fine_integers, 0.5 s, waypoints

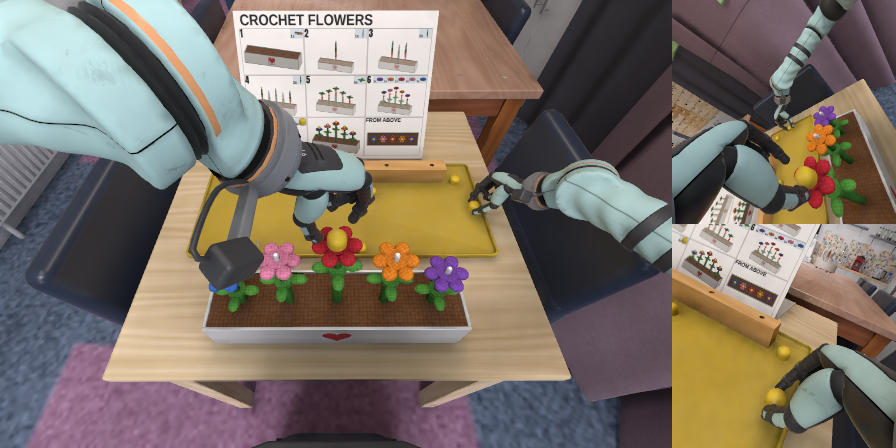R 612 -292 752, 0 42 -91, 100 0 0, 9, tips 13 24 105, 13 54 106, 5 37 59. L 389 -1 994, 4 -1 -100, -50 86 -3, 19, tips 14 -18 105, 13 -62 105, 6 -36 58. Base. Head 0 40. Camera 206 -1 1252, 58 0 -81, 0 -100 0
61206,-29210,75197,-19769,-19809,-4366,899,1311,2369,10454,1320,5378,10557,538,3677,5892,38869,-68,99440,-8087,29935,-258,1856,1354,-1792,10456,1262,-6173,10507,554,-3644,5800,0,0,0,-12,6978

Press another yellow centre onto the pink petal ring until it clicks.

57262,-26579,81027,-17579,-21513,-3876,0,1379,2928,10346,1384,4869,10387,534,3670,5752,46064,1663,95295,-8092,29978,-248,2484,1276,-1318,10453,1264,-6491,10506,554,-3644,6200,22,-31,6,-12,6982
